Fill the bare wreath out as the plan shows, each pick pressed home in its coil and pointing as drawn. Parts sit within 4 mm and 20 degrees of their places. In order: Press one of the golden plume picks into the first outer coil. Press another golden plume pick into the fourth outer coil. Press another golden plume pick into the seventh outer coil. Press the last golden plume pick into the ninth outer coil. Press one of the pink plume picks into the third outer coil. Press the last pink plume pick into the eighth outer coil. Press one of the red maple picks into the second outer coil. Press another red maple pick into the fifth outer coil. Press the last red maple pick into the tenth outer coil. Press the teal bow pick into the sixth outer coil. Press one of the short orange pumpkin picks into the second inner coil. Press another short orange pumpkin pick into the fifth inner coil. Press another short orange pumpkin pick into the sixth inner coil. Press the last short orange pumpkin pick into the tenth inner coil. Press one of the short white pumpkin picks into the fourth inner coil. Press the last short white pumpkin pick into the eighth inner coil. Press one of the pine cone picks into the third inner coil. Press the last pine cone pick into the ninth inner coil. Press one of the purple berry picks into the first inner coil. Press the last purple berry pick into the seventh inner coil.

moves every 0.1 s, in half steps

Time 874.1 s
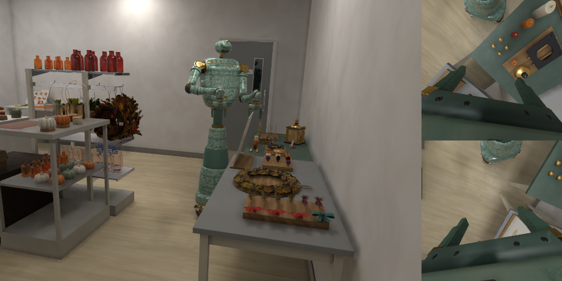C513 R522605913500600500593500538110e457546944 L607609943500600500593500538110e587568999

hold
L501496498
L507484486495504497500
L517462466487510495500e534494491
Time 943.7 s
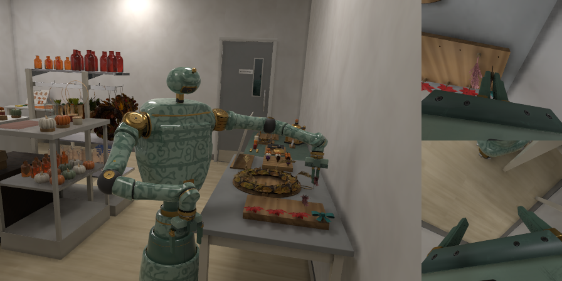C513 R477676515500600500580500560110e405612518 L634641622493597475596499471007e583579678

L417452587499528502497
L407476596501532503500
L407490598501534503500
L407498598501534503500e439466588
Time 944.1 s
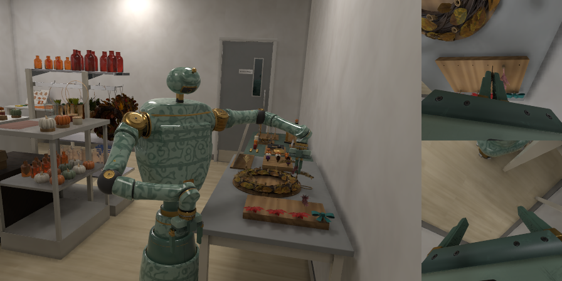C513 R476676515500600500580500560110e405612518 L616636642488597478587499450006e573570700

L406504600499534502504e430470583
L412524592498532504500e433474569
L423552584501528503500e448482548
L444570561501520503500e467494528
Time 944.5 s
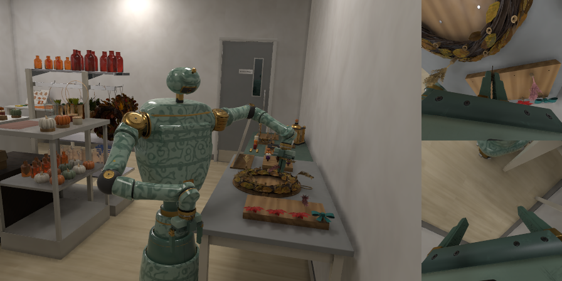C513 R476676515500600500580500560110e405612518 L599644660483597481574500433006e560565715

L469568534500512500500e492504507
L488550514e503510499
L498524504e507506495
L500504500500500500500
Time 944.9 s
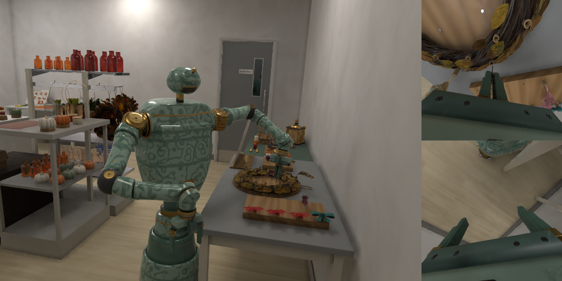C513 R477676515500600500580500560110e405612518 L597653662482597481572500430006e559566716

hold
hold
L497502501
L495506502
L495508502
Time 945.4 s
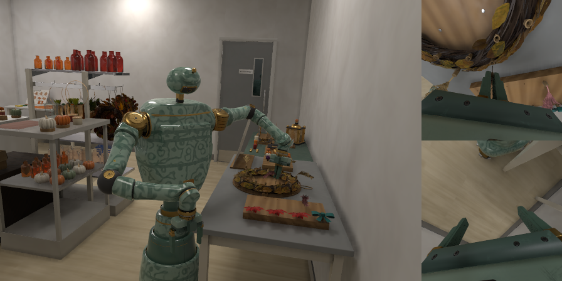C513 R476676515500600500580500560110e405612518 L596653662482597481572500430006e559566716

L495510502
L496510500
L498510499
L500510500
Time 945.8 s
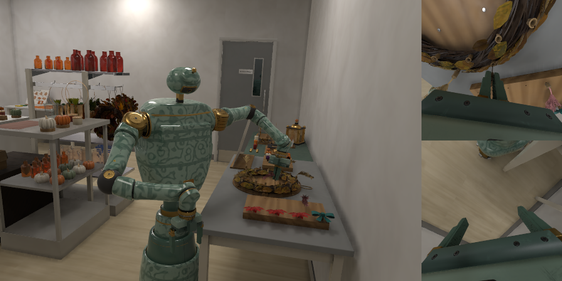C513 R476676515500600500580500560110e405612518 L595655662482597481572500431006e559566715

L499512502
L499512502
L500510500
L500510500
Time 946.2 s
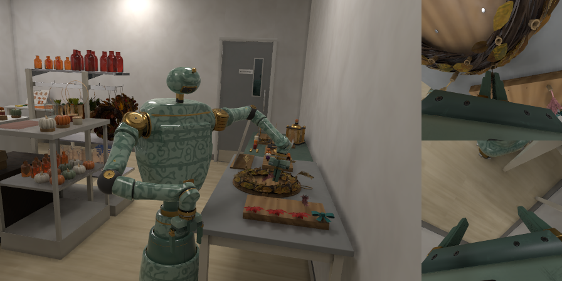C513 R476676515500600500580500560110e405612518 L596658663482597481572500430006e560566715

L500512500
L500512500
L498510499
L498510499
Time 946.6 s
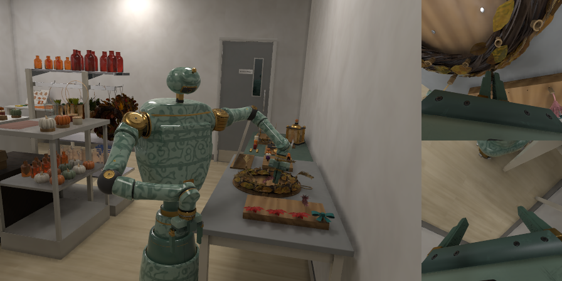C513 R476676515500600500580500560110e405612518 L596660662482597481572500431006e561567714

L497512501
L499512502
L499512502
L500512500
